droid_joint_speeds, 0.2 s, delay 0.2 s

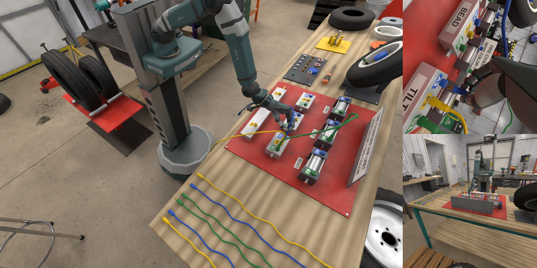R joints -4 56 102 -46 -76, 736 15 950, 72 -54 -44, 58 82 -5, 1, tips 14 36 124, 25 57 126, 6 48 125. Torso joints 738. Base. Camera 806 -578 1570, -45 44 -78, 77 63 -8

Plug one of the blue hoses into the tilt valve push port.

[0.04, -0.06, -0.08, 0.34, 0.48, 1.00, 0.000, 0.000, 0.000, 0.000, 0.000, 0.000, 0.000, 0.000, 0.000, 0.000, 0.000, 0.000, 0.00]
